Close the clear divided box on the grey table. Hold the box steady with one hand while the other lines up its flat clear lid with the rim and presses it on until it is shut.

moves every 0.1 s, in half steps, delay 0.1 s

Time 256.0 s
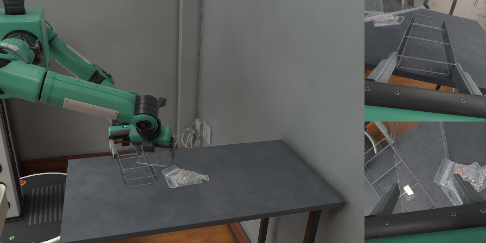C525 R481638485508587549599500484094e390560445 L460653511530525408405500469094e407636648

R463496491500462500500
R463496491500464500500
R463498491500466500500
R468498493500470500500
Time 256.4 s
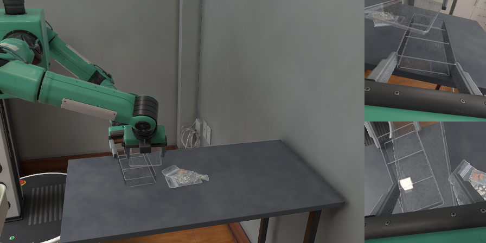C525 R473638483494587550599500513094e389559445 L460653511530525408405500469094e407636648

R476498496500478500500
hold
R494496500500498500500
R497496501
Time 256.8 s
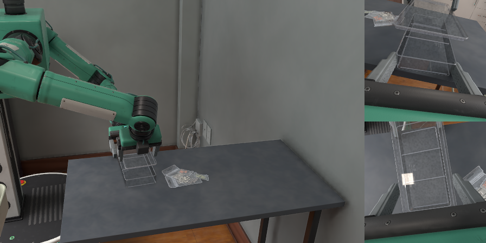C525 R469638481486587548596500529094e389559445 L460653511530525408405500469094e407636648

hold
hold
hold
R496510501498500499500
R494524498496498501500
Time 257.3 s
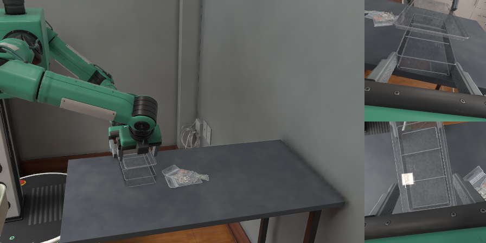C525 R469638481485587548596500529094e389559445 L460653511530525408405500469094e407636648

R494532498494498500500
R495532496494500500500
R494524498
R498514499
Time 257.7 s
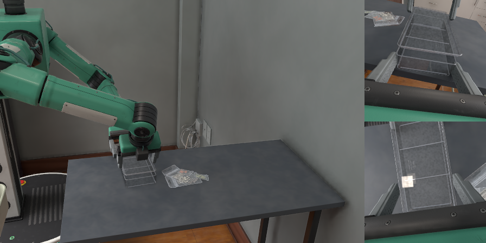C525 R468645481485588544596502529094e390561445 L460653511530525408405500469094e407636648

R502506505
R505502510498498499500
R507500511
R507500511498498499500
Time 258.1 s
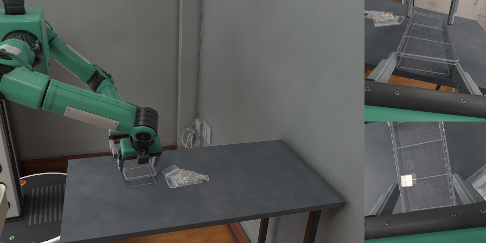C525 R468647481484588544595502530094e391563445 L460653511530525408405500469094e407636648

R505502510
R502502511501498498500
hold
hold
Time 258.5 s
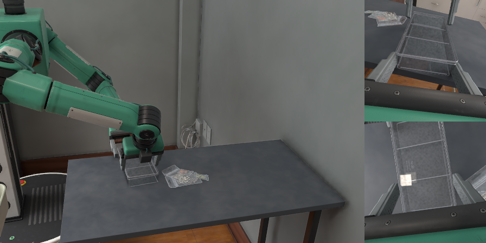C525 R470647482483589543595503531094e393565445 L461653512532525409406500467094e405638648

hold
R500504513
R501508517503498499500
R501510517
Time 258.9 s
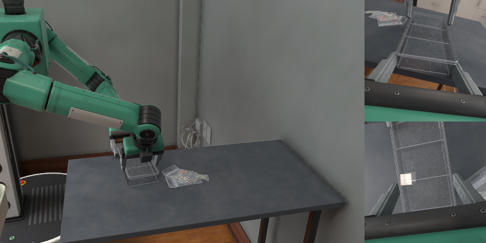C525 R470647483483589543595502532094e393565445 L461653512532525409406500467094e405638648

R501514517504500499500
R498516518505502498500
R498520518
R498520518506502496500
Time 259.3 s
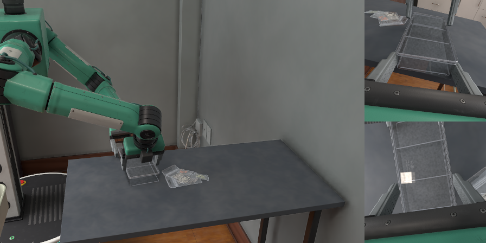C525 R470648483484589544595502532094e393566445 L461653513533525409406500466094e405638648

R500522519
hold
hold
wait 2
R497516509506504496500
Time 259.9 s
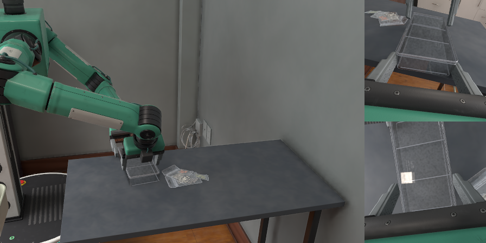C525 R470648484484589544595501532094e393566445 L461653513533524409406500466094e405638648

R491510501
R489504494505504498500
R489500490503504497510
R492498493 L491498495
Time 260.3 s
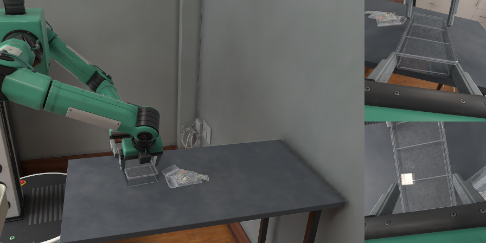C525 R469648482485588545595501530094e392564445 L460653512531524408405500468094e406637648

R496494499
R497480501
R496470507500500500460
R490476524 L496498501
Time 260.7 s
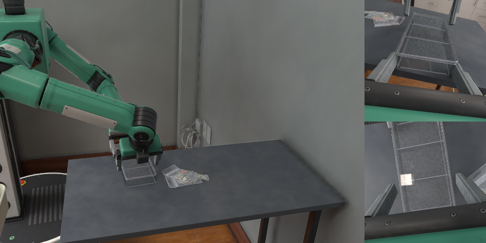C525 R468646481486588546596500529102e390561445 L460653511530524408405500469094e407636648

R486490542
R482498553
R482504553 L497498501
R486506542501500498500
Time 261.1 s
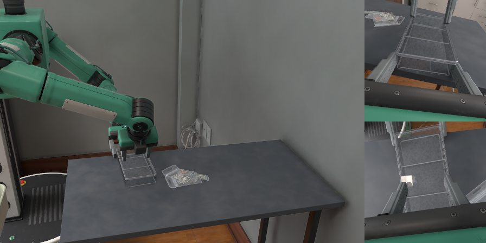C525 R465644491486588546596500529064e389559445 L460653511530525408405500469094e407636648

R489508526501500496500
R494514511502500494500
R497518503503500492500
R502520501503500492500
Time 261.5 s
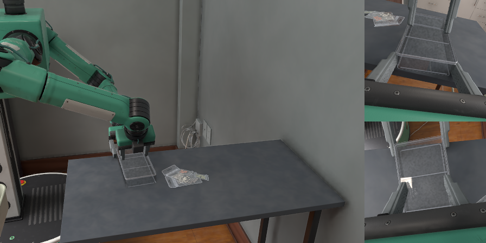C525 R464646495489588547595497530064e389559445 L460653511530525408405500469094e407636648

R507524504503500492500
R513532505503500492500
R515538505501500490500
R513540505
